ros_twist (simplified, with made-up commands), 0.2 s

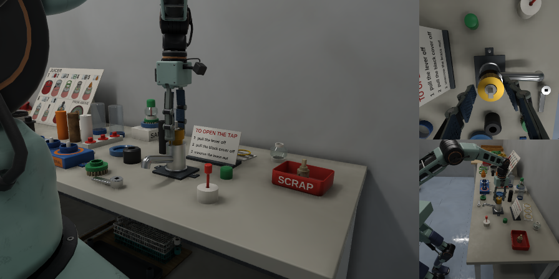R 555 358 121, 0 1 -100, -93 -38 0, 57. Camera 12 -234 299, 73 63 -25, 66 -76 1

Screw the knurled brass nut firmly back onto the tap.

twist: {linear: {x: 0.004, y: -0.003, z: -0.001}, angular: {x: 0.00, y: 0.00, z: 2.08}}
gripper: {position: 0.057}
